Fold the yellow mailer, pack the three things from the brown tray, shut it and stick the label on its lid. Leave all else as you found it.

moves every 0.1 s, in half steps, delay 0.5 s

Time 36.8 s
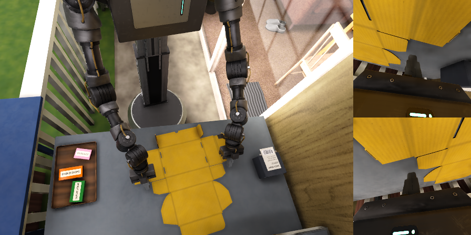C566 R483747264519582446597495525000e432686358 L588747291511582444597505526000e588681396

R519502506 L482504498
R515502504 L484502498
R508500499 L492500497
R506490501 L492490497500500500500
R508476501 L492476497e513498505
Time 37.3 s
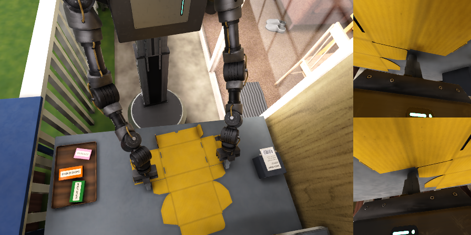C566 R485754264514582445597500525000e436685356 L586754290514582444597500525000e584680392

R512462503501500494500 L488462497498500504500
R517456504501500490500 L483454496497502508500
R523454508503498490500 L475454495497502512500
R523456508503498488500e494504505 L475456495497502512500
R496474498504498485500 L504474502496502515500
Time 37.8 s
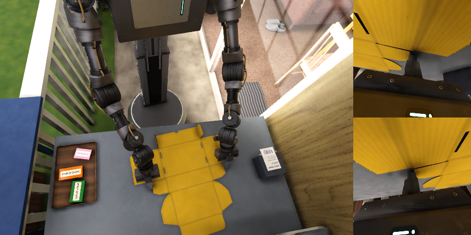C566 R486753264513582444597501525000e436685356 L585753290515582445597499526000e584680392

R463502490504500481500 L535500508494500519500
R458544488506500479500 L543544509494500523500
R479574496506500477500 L521574506494500523500
R504562502506500479500 L496564500494500521500
R519530504504500481500 L481530496496500517500
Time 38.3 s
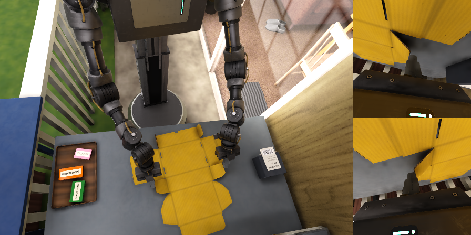C566 R490742265521582446596492525000e434686358 L582742289508582443597508525000e586681395

R525496505502500486500 L477496494497500512500
R523482508503500490500 L477484494497500510500
R521468504503500492500 L479468492497500510500
R527460507503498492500 L473460493497500510500
R533458508501498494500 L467456492
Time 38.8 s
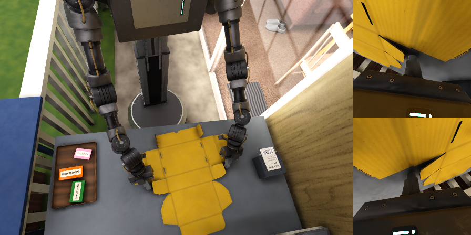C566 R486754264535579450593474524000e434686357 L586754290494579439593526524000e586680394

R540460512 L461460490
R541462510 L458462488
R543466511 L457468489
R545476511 L457476489
R548486513 L453486489
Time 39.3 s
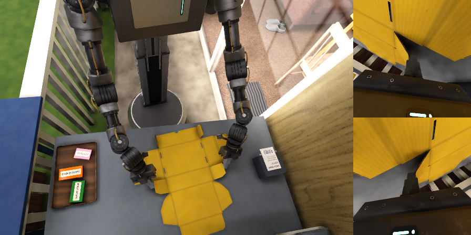C566 R491746266541577452591466524000e435687359 L580746289488577437591534524000e586681395

R550496513 L448496488
R552508512 L448508488
R547520511 L450518487
R543528511 L458528488
R535536510 L465536492
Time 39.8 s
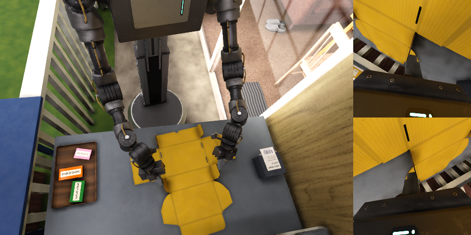C566 R502739269541577452591466524000e441687361 L569739286488577437591534524000e581682395

R527540509 L473542493
R519544506 L479544496
R512542503 L488542497
R506530501 L494530501
R502508500 L500510500
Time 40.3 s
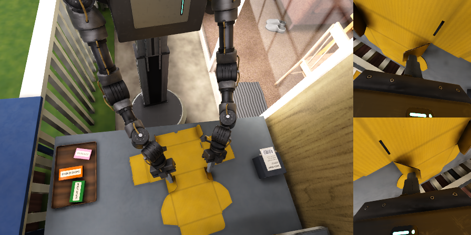C566 R514744272541577452591466524000e448686360 L558744283488577437591534524000e574682391

R498474500 L502474502
R496442500 L506442501e528506517
R485428496 L514426502500500498500
R475436495498500504500 L523436508502502496500
R469444491 L529446509502500496500
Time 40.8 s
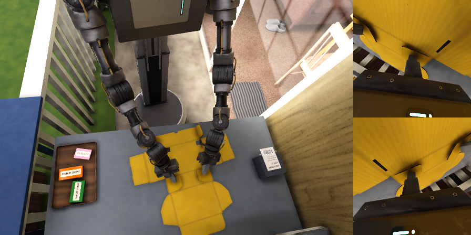C566 R517752272542577451591466524000e452684359 L554752282488577437591534524000e570681388

R473450493498500504500 L529450505502500496500
R481468494 L521468504
R492484497 L508484501
hold
L500498500
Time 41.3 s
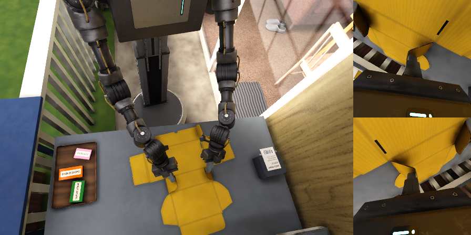C566 R513737271540577451592468524000e447687361 L559737283489577438592532524000e576682392

hold
hold
hold
R511502523503500508524 L507496487500524478500
R521504544506498513540 L511494475499546456500
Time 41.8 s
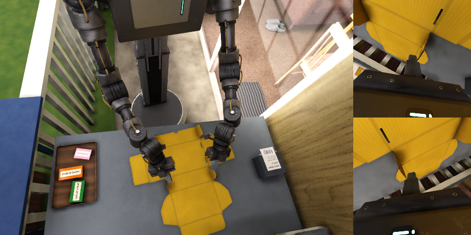C566 R510733271539578451592469524000e445687362 L561733284490578438592531524000e578682393

R528506555508496517540 L517492468500558446500
R528506551508496517540 L515496470500558446500
R528510551508496517540 L517494468500558444500
R528516549508498519540 L515496470500558446500
R527526545510498519535 L515500470500560446500
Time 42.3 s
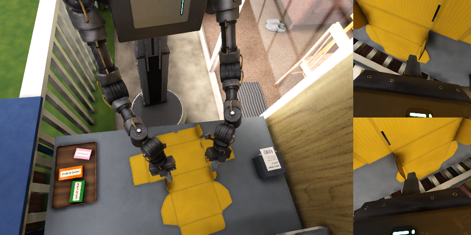C566 R512733275536580452593473524007e446688363 L562732281492579439598517509000e581679389

R526538537510498519528 L515506472500560446500
R523548528510498517500 L513518474502560445500
R522552520508498517507 L512530479502560445500
R520554516508498517500 L510548483504560445500
R516552514508500515500 L507558487505556451500
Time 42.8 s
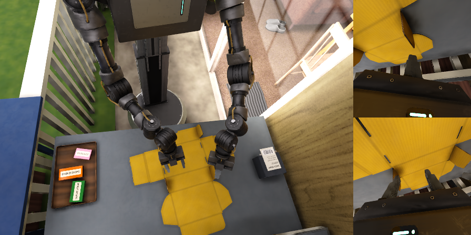C566 R519737287524588459596486525079e450687364 L566732273500581441586470459000e585666376

R509532509505500510500 L505540491504536467500
R502512504
L500500502500502498500
hold
L502500502
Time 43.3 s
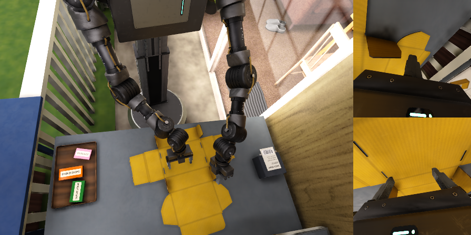C566 R524750293510594466597499526100e460682360 L569741268507581441534443426000e576658366

hold
hold
hold
R500498500
L498498502
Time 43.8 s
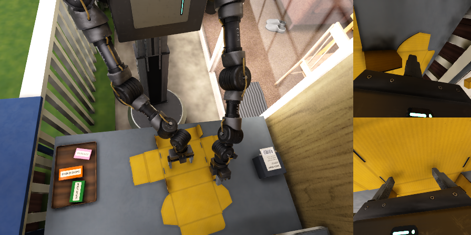C566 R525751293509594467597500526100e462681360 L570743268508580441526441423000e572657365

hold
hold
hold
R500512500
R500524500 L500500502
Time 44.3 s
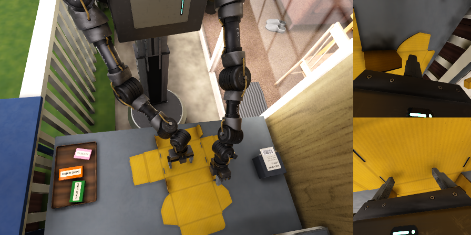C566 R524751293509594467597500526100e462681359 L570743268508580441526441423000e572657365

R500532500 L497500510
R500528500 L496498521
R498526502 L494490533504500498500
L490482539506500499500
R498526502 L489478545510500499500
L489476549514502500500e550496519
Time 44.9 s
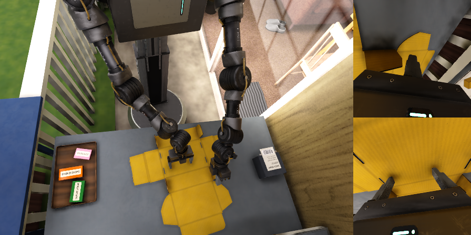C566 R524754293509594467597500526100e463680359 L569742268508580441526441423000e574658366

L486476552518502500500
L486480554522502502500
L486488556524502501500
L486496560526500503500
L486508560526500503500
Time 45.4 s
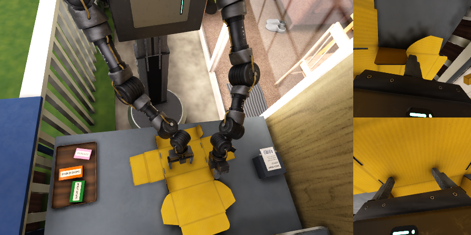C566 R525754293509594466597500526100e463679359 L567737278509583444526444421000e588660372

L486518558526502503500
L486530556526502501500
L487536550524500501500
L491530531
hold
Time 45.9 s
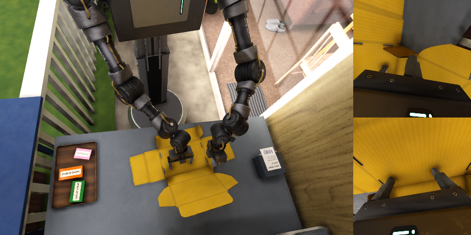C566 R525754293509594466597500526100e464679359 L563733293508592460525460412000e591660374

hold
hold
L500468504491500507500
L498432516477498515500
L493434545468496522500
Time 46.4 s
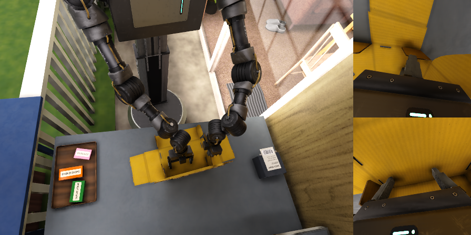C566 R525754293509594466597500526100e464679359 L560738305507597475525475407000e588662374

L486462572469496526500
L478490589471496527500
L474502591473496525500
L472508594478496517500
L476508591481496506500
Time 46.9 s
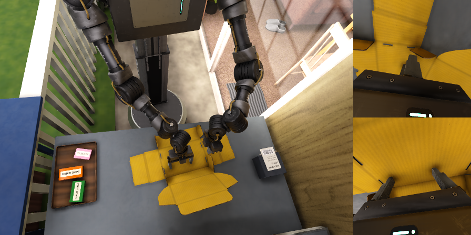C566 R525754293509594466597500526100e464679359 L559729307501594466527467410000e598665383

L478506577484496498500
L483508564489496491500
L486506552491496489500e495520561
L487514544493498489500e487522550
L492526535495498489500e479522532
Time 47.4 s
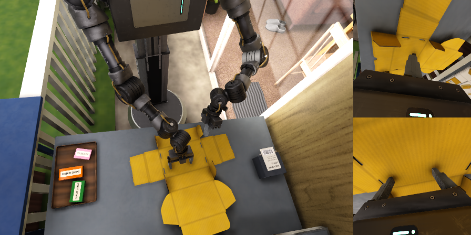C566 R525754293509594466597500526100e464679359 L553727331487583445537453420000e612675415

L495534527494498487500e466528520
L498538522493496487500e452534519
L498552518493496487500e439542529
L500576504492496485500e438538525
L503578494493498487500e449530514
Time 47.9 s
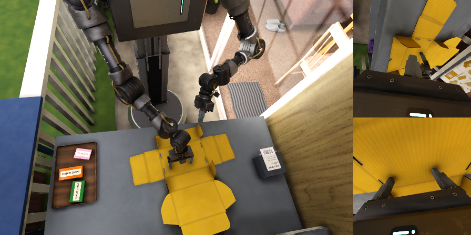C566 R525754293509594466597500526100e463680359 L548729347495578438535443426000e610680430

L503548492
hold
L502502496500500500500
hold
hold
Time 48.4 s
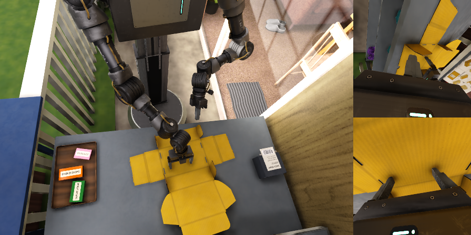C566 R525754293509594466597500526100e463680359 L547743352506575434529435430000e597689435

hold
hold
L503504494
L505506491
L505506491
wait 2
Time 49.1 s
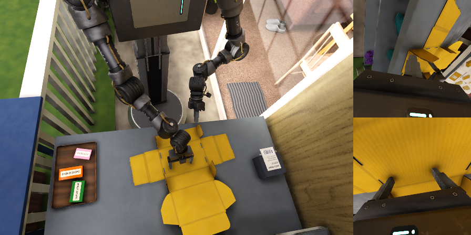C566 R525754293509594466597500526100e463680359 L547746352507573432528433431000e596689436

L503502494
L506502481
L511500469
L510490467504500500500
L509476471506500497500
L510468461508500497500
